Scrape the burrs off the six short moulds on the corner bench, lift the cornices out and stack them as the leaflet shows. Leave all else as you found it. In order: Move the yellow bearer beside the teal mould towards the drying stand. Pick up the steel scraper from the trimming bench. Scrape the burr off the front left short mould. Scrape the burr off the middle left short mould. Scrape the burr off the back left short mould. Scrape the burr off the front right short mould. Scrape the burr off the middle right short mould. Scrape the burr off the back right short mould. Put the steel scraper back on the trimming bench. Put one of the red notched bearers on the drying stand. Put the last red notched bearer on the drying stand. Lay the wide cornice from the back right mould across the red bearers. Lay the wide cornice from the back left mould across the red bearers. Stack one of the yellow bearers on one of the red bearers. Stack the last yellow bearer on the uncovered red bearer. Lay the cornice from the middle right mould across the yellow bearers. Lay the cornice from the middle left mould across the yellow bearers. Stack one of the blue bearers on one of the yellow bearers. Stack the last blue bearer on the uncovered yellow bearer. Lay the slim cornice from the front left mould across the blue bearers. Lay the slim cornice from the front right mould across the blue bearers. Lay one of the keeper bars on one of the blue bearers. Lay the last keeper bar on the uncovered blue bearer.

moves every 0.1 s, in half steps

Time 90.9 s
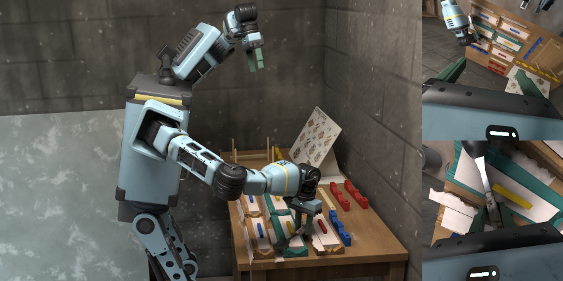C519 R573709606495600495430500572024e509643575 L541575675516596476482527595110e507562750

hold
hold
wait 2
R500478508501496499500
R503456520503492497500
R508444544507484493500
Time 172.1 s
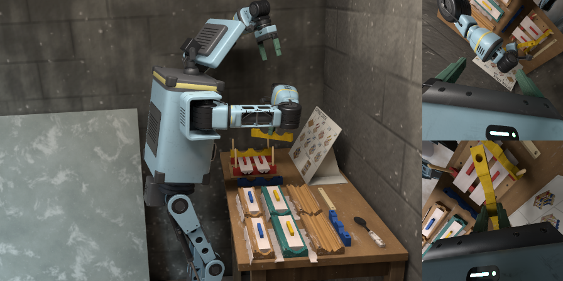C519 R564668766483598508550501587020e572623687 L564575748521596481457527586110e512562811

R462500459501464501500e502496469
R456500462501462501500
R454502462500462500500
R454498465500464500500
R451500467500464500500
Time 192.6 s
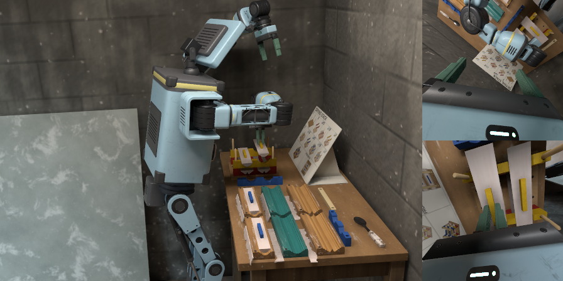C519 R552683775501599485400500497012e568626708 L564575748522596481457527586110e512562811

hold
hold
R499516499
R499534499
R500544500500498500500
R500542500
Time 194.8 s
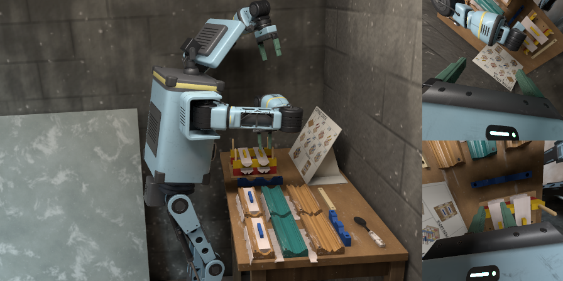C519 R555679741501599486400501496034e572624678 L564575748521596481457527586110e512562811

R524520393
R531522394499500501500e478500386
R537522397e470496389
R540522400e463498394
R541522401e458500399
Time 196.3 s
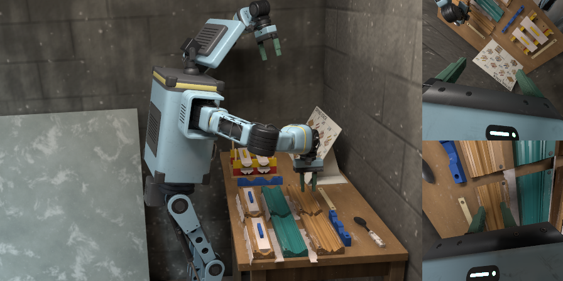C519 R590696659500599486400500496034e539623614 L564575748522596481457527586110e512562811

R551522405
R553520407
R553520407e497496497
R553520407
R551518411500500500500
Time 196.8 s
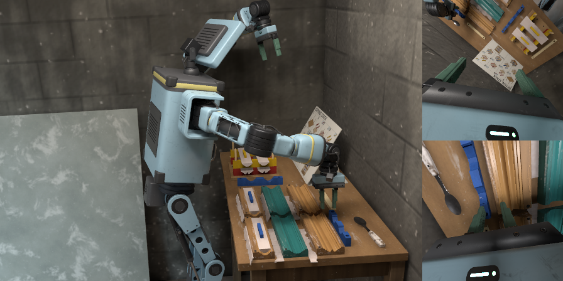C519 R604702633500599486400500496034e537623612 L564575748522596481457527586110e512562811

R546518419
R535514440
R522510463
R511504483
hold
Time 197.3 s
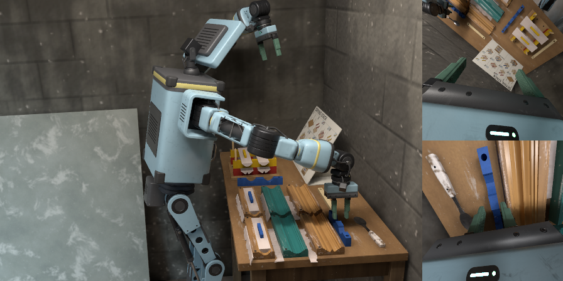C519 R610705620500599486400500496034e539625614 L564575748522596481457527586110e512562811

R500500500
hold
hold
R500504500
R500510497
R500512497500502500500
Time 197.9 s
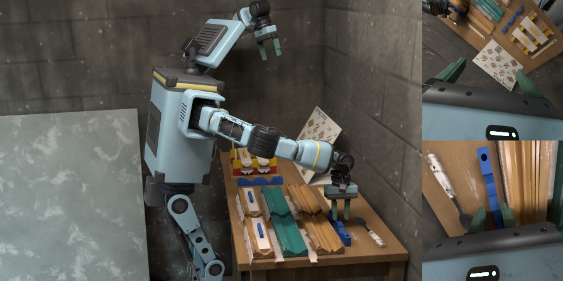C519 R610706620500599486400500496034e539625614 L564575748522596481457527586110e512562811

R500512497
R500512497500502500500
R499510499
R499510499
R500510497
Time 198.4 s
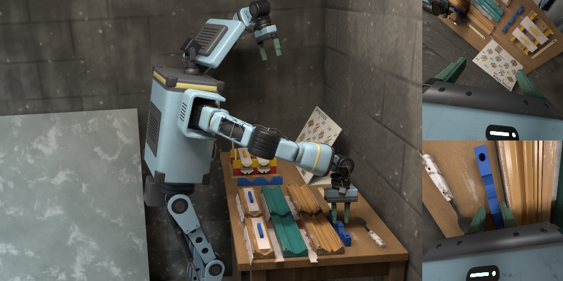C519 R610709619500599486400500497034e540626615 L564575748522596481457527586110e512562811

R500512497
R501512499
R500512500
R499512499
R499510499
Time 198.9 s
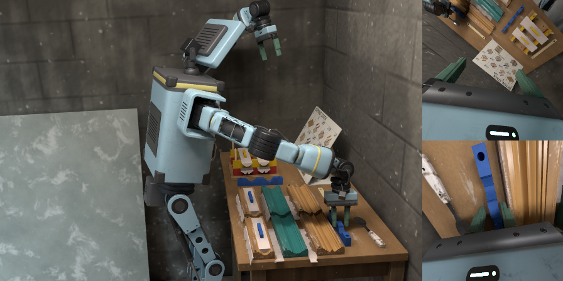C519 R610712619500599486400500497034e541628615 L564575748522596481457527586110e512562811

R501510499
R501512499
R500510500
R500506500
hold
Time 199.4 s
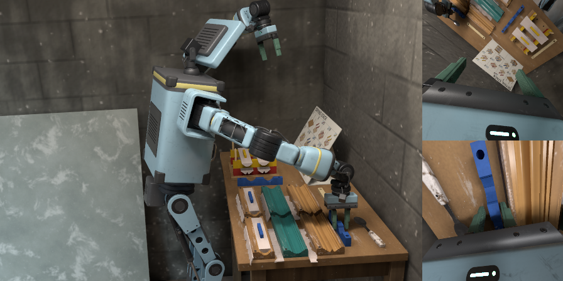C519 R610715619500599486400500497034e541629616 L564575748522596481457527586110e512562811

hold
R499498499500500500466
hold
R500500500
hold
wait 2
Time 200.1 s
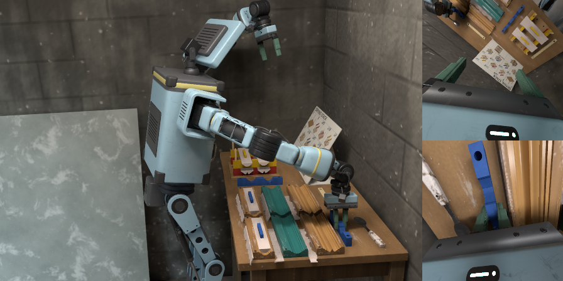C519 R610714619500599486400500497020e541628616 L563575748522596481457527586110e512562811

R500476500
R499448504500502500500
R489432523500508500500
R476430546500516500500
R462442569500524500500
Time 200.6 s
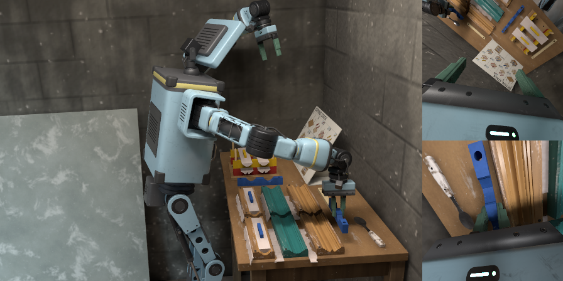C519 R608701624500599486400500503020e537624612 L564575748521596481457527586110e512562811

R454458583500528500500e493482493
R452468592500530500500
R450472593500532500500
R449476592500534503500
R452476595501534501500
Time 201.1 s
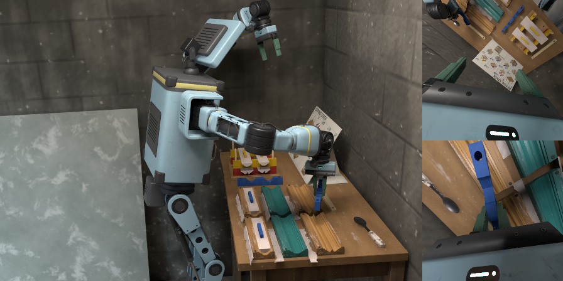C519 R595692648496599486405501532020e537622612 L564575748521596481457527586110e512562811

R450478596500532500500
R448480596500532500500
R449480595501532501500
R450480593501532501500e536498532
R450480596500532500500e541496536
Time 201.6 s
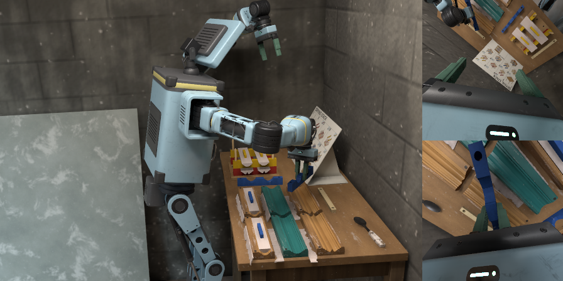C519 R582686674492599489419500559020e544622617 L564575748521596481457527586110e512562811

R450480596500532500500e542500543
R450482593501532501500e544502547
R450480593501532501500e545500554
R449482595500534500500e547502561
R452478595500534500500e546500565
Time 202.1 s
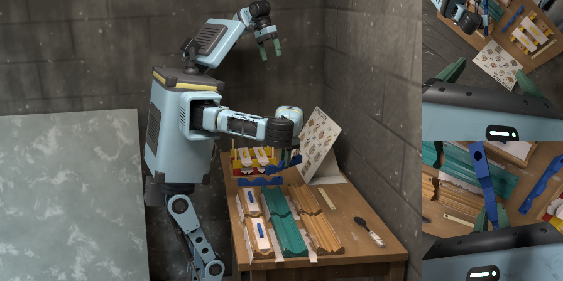C519 R568681701489599491441501581020e556622631 L564575748522596481457527586110e512562811

R450480593500532500500e544500572
R452480595500532500500e543500577
R452478595503532500500e538498582
R450482593501532501500e534498587
R449480595500532500500e531494593
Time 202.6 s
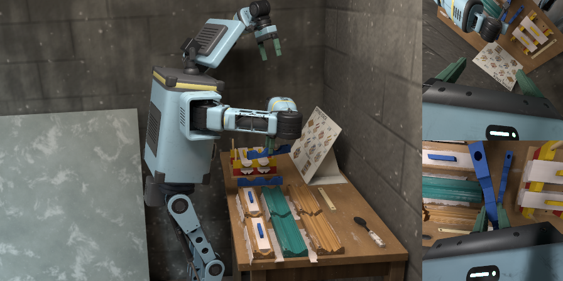C519 R555676727487599495468500595020e568622653 L564575748521596481457527586110e512562811

R452480595501532499500
R454482589501530499500
R458482579500528500500
R470488557501520501500
R481492537501514501500
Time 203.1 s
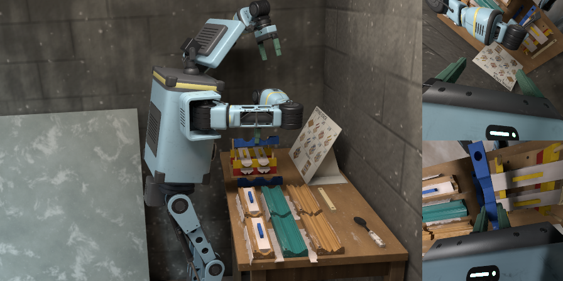C519 R544671749486599498493501600020e573620676 L563575748521596481457527586110e512562811

R492496517
hold
hold
hold
hold
R499510513
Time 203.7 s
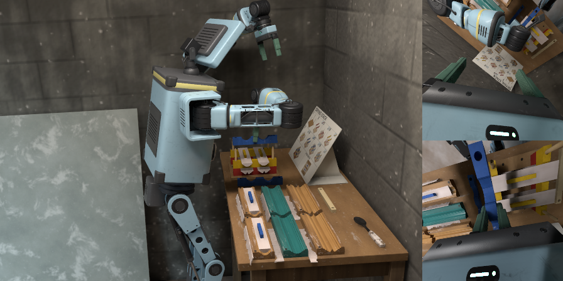C519 R543671752486599499496500600020e573620679 L564575748522596481457527586110e512562811

R496522524
R498528523501500499500
R500528514
R500528506
R500526500
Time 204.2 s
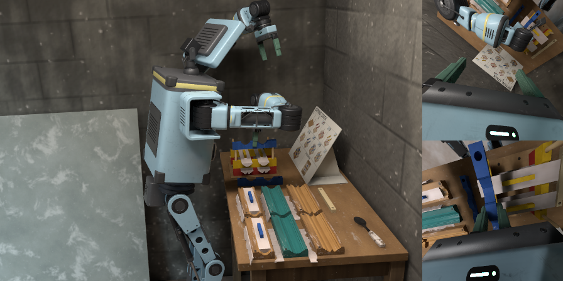C519 R543678756486599500496500600020e572624683 L564575748521596481457527586110e512562811

R500516500
hold
hold
hold
R500518500
R500536500e499512501
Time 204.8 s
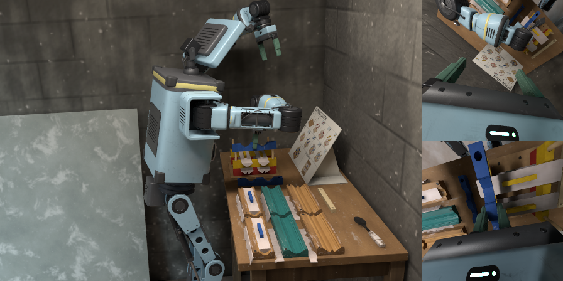C519 R543681756486599500496500600020e572626683 L563575748522596481457527586110e512562811

R500544500
R500544500500500500500
R500536500
R500524500500500500512
R500512500
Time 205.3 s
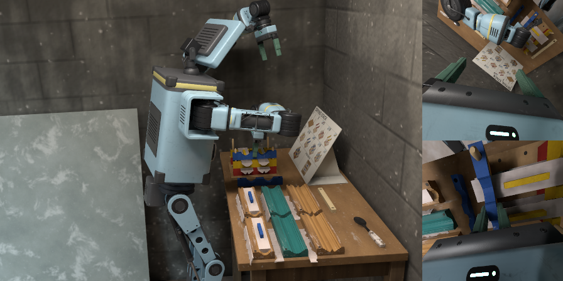C519 R543691756486599500496500600027e572631683 L564575748522596481457527586110e512562811

R500504500
hold
hold
hold
R501472499
R501442496500500500508
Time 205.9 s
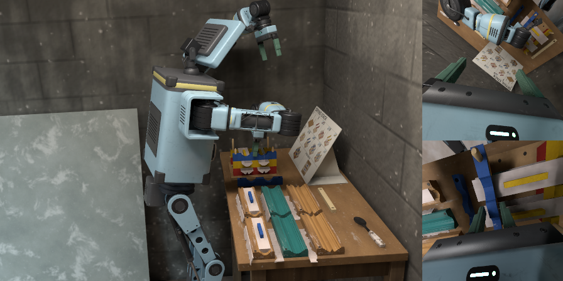C519 R543688756486599500496500600032e572630683 L564575748521596481457527586110e512562811

R504418484500502500500
R506408467
R512422440500504500500
R518456417499506501500e495468412
R516510416499506501500
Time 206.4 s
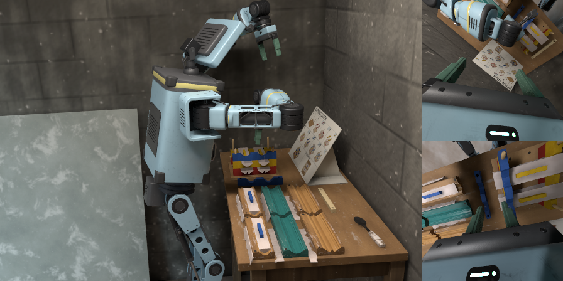C519 R546670741486599500500500600040e572619669 L563575748522596481457527586110e512562811

R512562429
R509594453499502501500
R506604473500502500500
R502604486
R500594492
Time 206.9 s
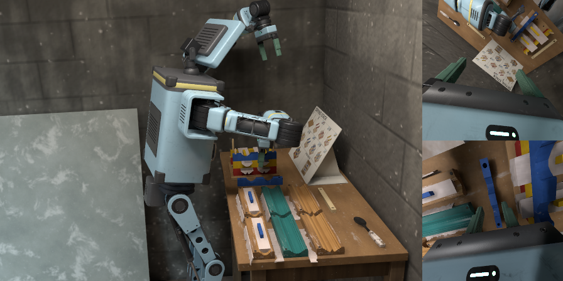C519 R547696731486599500502500600040e568632656 L564575748522596481457527586110e512562811

R500572497
R500548500e497518503
R500524500
hold
R500500500
hold
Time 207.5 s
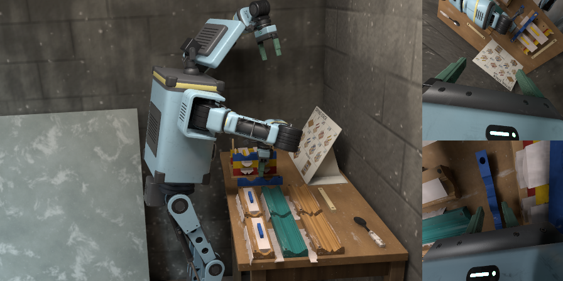C519 R547705731486599500502500600040e567637656 L563575748522596481457527586110e512562811

R500504500
R499522501
R500540503
R497544503
R496538502
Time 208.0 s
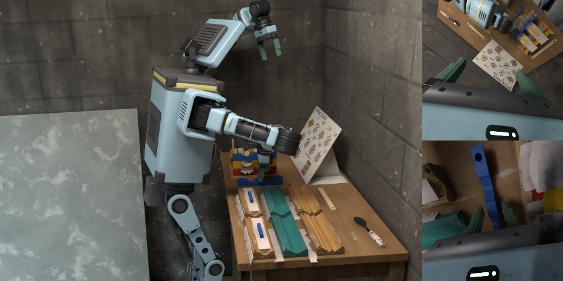C519 R547713731486599500502500600040e566641657 L564575748521596481457527586110e512562811

R497522500
hold
hold
R500500500500500500460
hold
hold
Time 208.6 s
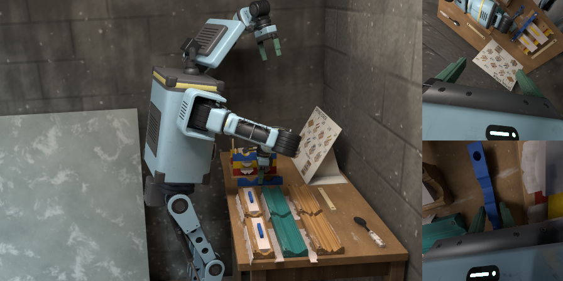C519 R547715731486599500502500600024e566643658 L564575748522596481457527586110e512562811

hold
hold
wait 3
R500474500
R500446503
R500418506e511456500
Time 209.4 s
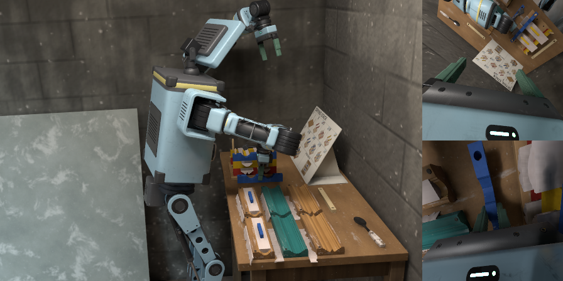C519 R547709732486599500502500600020e566640657 L564575748522596481457527586110e512562811

R499402510e513448507
R499396518e515446517
R497398527e516448529
R496404543
R494410555500498500500
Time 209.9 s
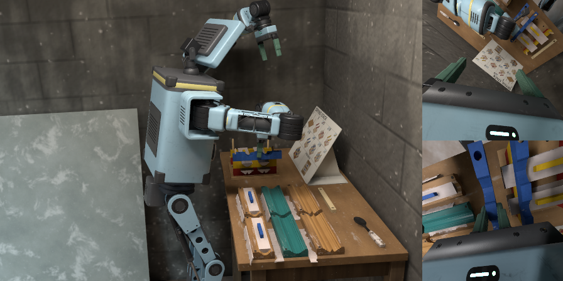C519 R546682738486599500502500600020e570626663 L564575748521596481457527586110e512562811

R493424571
R491438585500498500500
R489460597500496500500
R489476605
R490488606500498500500e487486604
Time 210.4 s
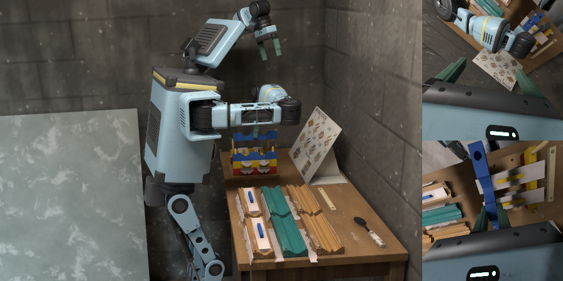C519 R544667762486599499499501600020e572619689 L564575748521596481457527586110e512562811

R490494606501498499500e480488602
R490502601501498499500e474496594
R490510589503498500500e474502583
R493516565503498500500
R498520537
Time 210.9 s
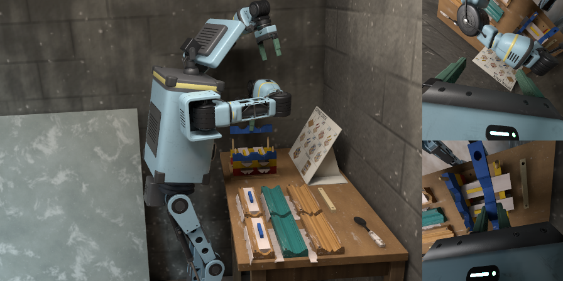C519 R541668787486599499497500600020e566618713 L564575748521596481457527586110e512562811

R502512516
R500506503
hold
hold
R500512514
